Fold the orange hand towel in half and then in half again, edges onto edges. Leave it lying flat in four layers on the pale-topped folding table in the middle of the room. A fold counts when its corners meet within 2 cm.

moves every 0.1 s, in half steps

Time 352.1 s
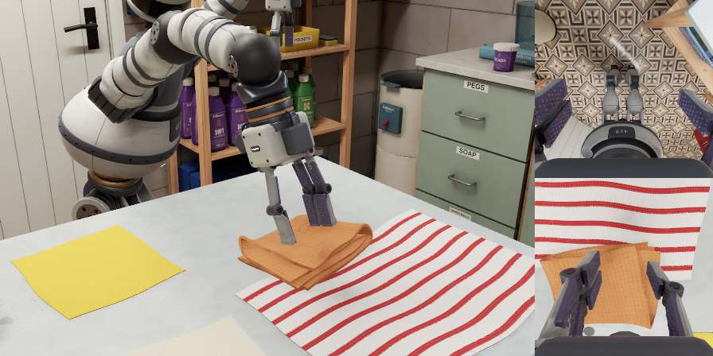C522 R514596436529594480430507429056e463543506 L507565596500600500484500401120e491526659

R516524496495486496500
hold
hold
hold
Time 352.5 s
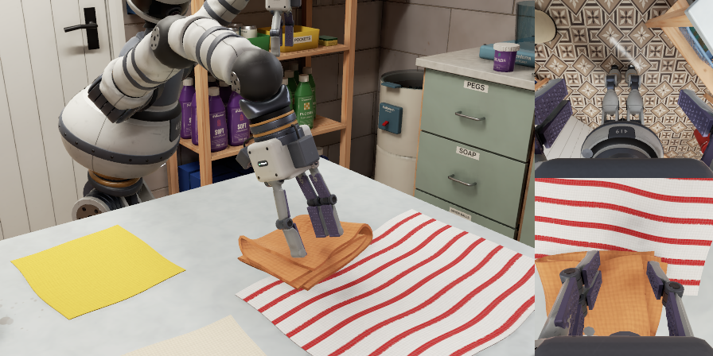C522 R516599436532593480434507425056e463544505 L507565596500600500484500401120e491526659

hold
R485502490508496489514
R470502482513494479500
R461504478517494472500
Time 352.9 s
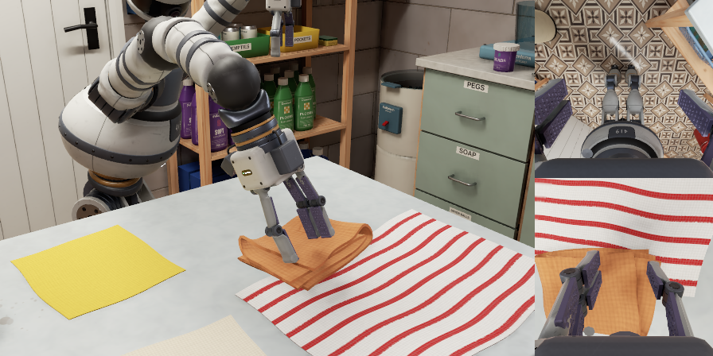C522 R512599433542590487438518424056e458544502 L507565596500600500484500401120e491527659

R462506480515494473500
R473514485510496481500
R486522492506498490500
R497524499504500495500
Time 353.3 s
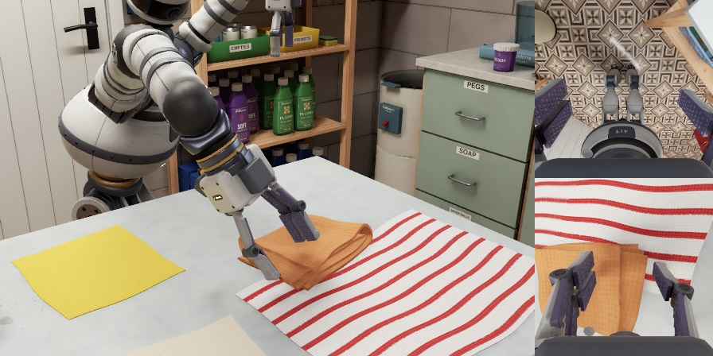C522 R507603431553585494443531424070e449547496 L507565596500600500484500401120e491527659

R502522504
R507514505
R513506507
R514502508
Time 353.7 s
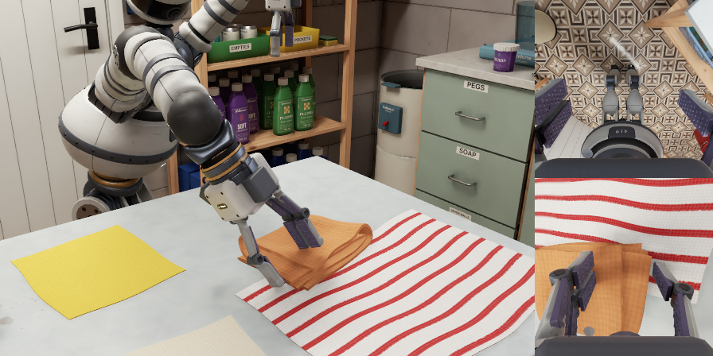C522 R509606432553585495443531424070e450547496 L507565596500600500484500401120e491526659

R513500507
R514498504499500498500
R513498502
R511500503
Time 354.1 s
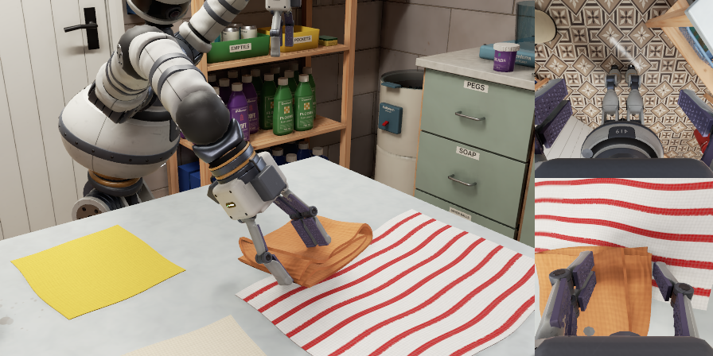C522 R511605433554584494443531424070e451547496 L507565596500600500484500401120e491526659

R511500503
hold
R503500501
hold
hold
